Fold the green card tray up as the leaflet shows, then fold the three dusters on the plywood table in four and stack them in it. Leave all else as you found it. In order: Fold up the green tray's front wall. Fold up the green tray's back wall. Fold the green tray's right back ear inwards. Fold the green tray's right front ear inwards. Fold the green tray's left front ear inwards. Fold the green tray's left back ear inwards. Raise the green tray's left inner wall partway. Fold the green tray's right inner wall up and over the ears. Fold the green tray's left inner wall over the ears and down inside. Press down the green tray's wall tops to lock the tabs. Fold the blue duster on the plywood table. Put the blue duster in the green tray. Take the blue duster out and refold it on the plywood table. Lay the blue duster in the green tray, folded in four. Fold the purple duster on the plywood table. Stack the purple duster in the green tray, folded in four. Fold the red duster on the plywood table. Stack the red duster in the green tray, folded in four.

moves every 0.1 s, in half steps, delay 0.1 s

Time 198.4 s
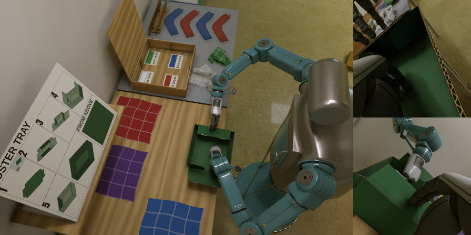C558 R547794423492595468480467408074t515505625i521590625m504598626e610741499 L547813379499600502510502400026t516481606i516424607m506456574e574774289

R500512514m501489500
R500510511m501490500 Li499497503
R500510508m501491500
Rm500492500
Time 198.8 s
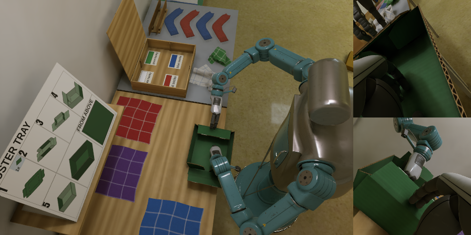C558 R548794425492595469480468408071t515505625i521589625m504592625e611740500 L547813379499600501509502400026t516481606i516425607m506456574e574774289

hold
hold
Ri500498500m500501500
R497506503m500504500
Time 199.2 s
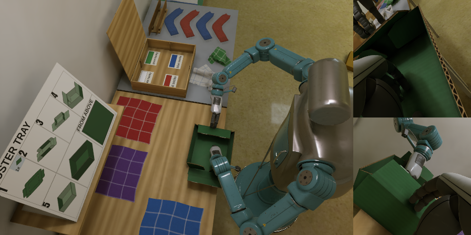C558 R548794426493595469480468407068t515505625i521591625m504584625e611740500 L547813379499600502509502400026t516482606i516425607m506456574e574774289

R499496510i500497500m500505500
R500486520 Li499496503
R500480525i500496501
R501480527
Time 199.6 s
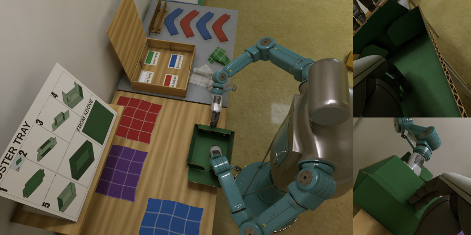C558 R548793428493595469480468407069t515505625i521589625m504589625e612739501 L547813379499600502509502400026t516482606i516425607m506456574e574774289

R503482528i500501500
R504486530
R504486530
R504488530i500501500
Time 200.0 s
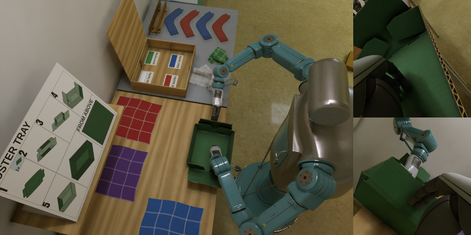C558 R549789433493595470480469407069t515505625i521588626m504589625e615737504 L547813379499600502509502400026t516482606i516425607m506456574e574774289

R503488531
R504490533
R504492533
R504494530
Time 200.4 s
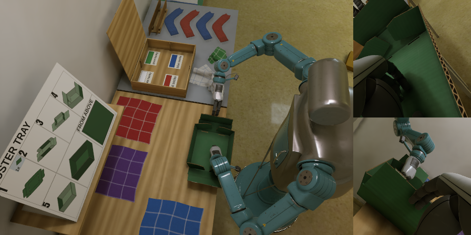C558 R550786440493595470480469407069t515505625i521589625m504589625e619735506 L547813379499600502509502400026t517482606i516425607m506456574e574774289

hold
R500500506
hold
hold
R497502500 L500490494t499502502i499495503
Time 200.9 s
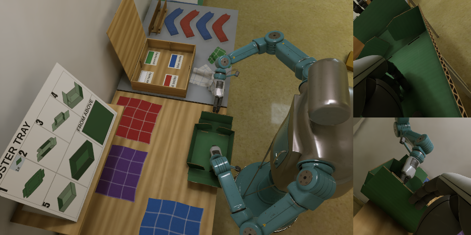C558 R551785444493595470480469407069t515505625i521589625m504589625e621735507 L547813379499600502509502400026t516481606i516425607m506456574e574774289

L500458494t497509507i498488507
L499438499499494499500t497512512i499483513
L500436500499488499500t499513514i500489514
L497444497500480500500t499514511i501490510
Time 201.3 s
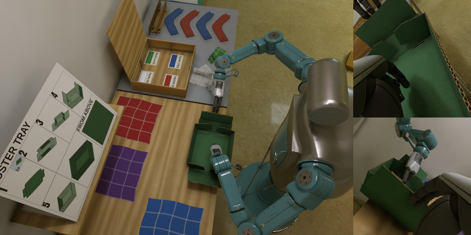C558 R551785444493595470480469407069t515505625i521589625m504589625e621735507 L547805379500600500511500401040t514489614i514412616m506456574e572772289

L493448496500472500500t499516505i501491503
L491454492500468500500t502514500i501491499
L489456492500468500500t502509499i500493498
L487462487500468500500i500496499
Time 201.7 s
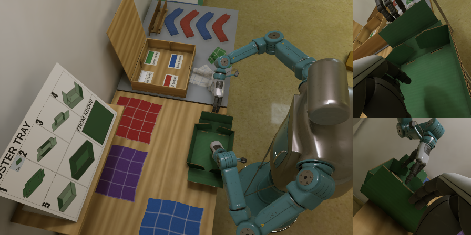C558 R551785444493595470480469407069t515505625i521589625m504589625e621735507 L546794378500600500529500404065t514508624i515398625m506456574e570770289

L486468486500466500500
L486476486499466499500
L487484487499468499500
L490492487500468500500
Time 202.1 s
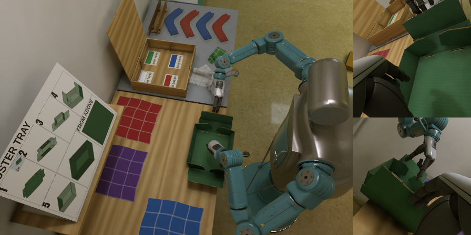C558 R551785444493595470480469407069t515505625i521589625m504589625e621735507 L543787375500600500552500414072t515512623i515394624m506456574e569769290

L491496486499468501500
L490498484499468501500
L490498484500468500500
L490498484500468500500
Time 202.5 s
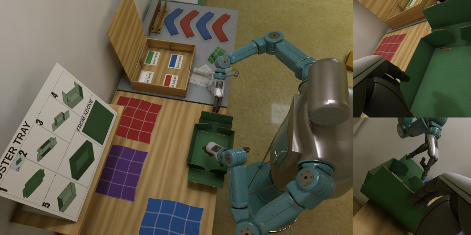C558 R551785444493595470480469407069t515505625i521589625m504589625e621735507 L540785372500600500570500429072t515512623i515394624m506456574e569770291

L490498484500468500500
L490500482500468500500
L490500482500466500500
L490498482500466500500
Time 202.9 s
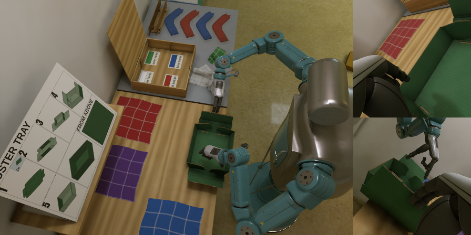C558 R551785444493595470480469407069t515505625i521589625m504589625e621735507 L538785368500600501585500448072t515512623i515394624m506456574e570772292

L491498480497468500500
L490500479497468500500
L491500480500470500500
L496502487500480500500
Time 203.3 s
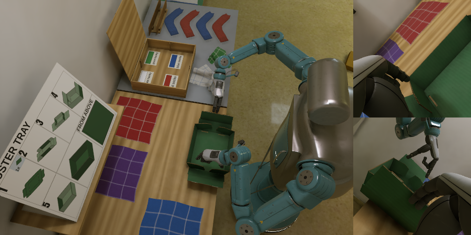C558 R551785444493595470480469407069t515505625i521589625m504589625e621735507 L536785364500600500595500470072t515512623i515394624m506456574e570773294

L499500496
hold
hold
hold
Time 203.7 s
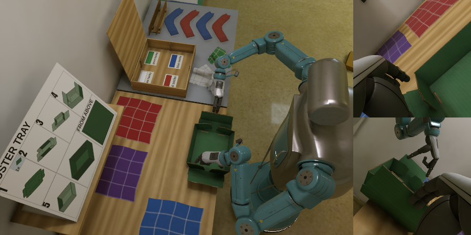C558 R551785444493595470480469407069t515505625i521589625m504589625e621735507 L535785363500600500598500478072t515512623i515394624m506456574e570774295

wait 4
Lm500500501
Li502500500m499499512
Li504500500m498489533
Li505499500m498461547
Lm499441537
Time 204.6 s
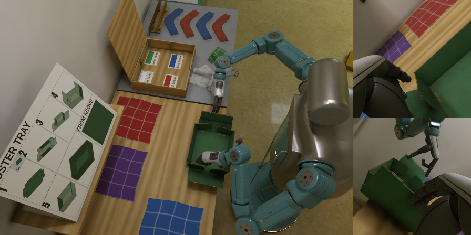C558 R551785444493595470480469407069t515505625i521589625m504589625e621735507 L535785363500600500598500478072t515512623i518397625m505453597e570774295

Lm500449518
Li501497499m500476502
Lm500490499
hold
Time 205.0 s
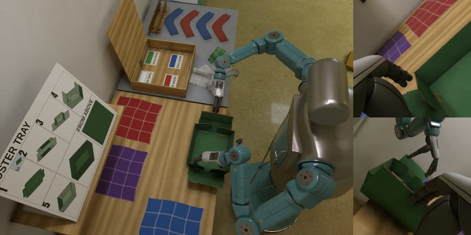C558 R551785444493595470480469407069t515505625i521589625m504589625e621735507 L535785363500600500598500478096t515512623i521396625m504398625e570774295

L501504499m500496500
L501510496500496500500
L501516496500494500500
L500518497
